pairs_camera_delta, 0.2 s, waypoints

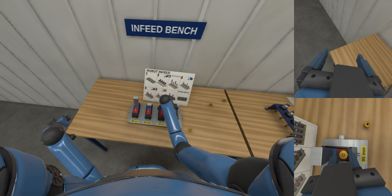R 232 124 871, 50 50 71, 8 79 -61, 33. L -517 137 632, -56 -9 82, 68 -61 40, 94. Base. Camera 851, 0 -61 -80

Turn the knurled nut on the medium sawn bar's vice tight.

R: position x=-1 y=+0 z=-1 rotation rx=+0.2 ry=-0.6 rz=-0.8 grip=+9 | L: position x=+0 y=+0 z=+0 | base forward=+0 left=+0 turn_left=+0.0
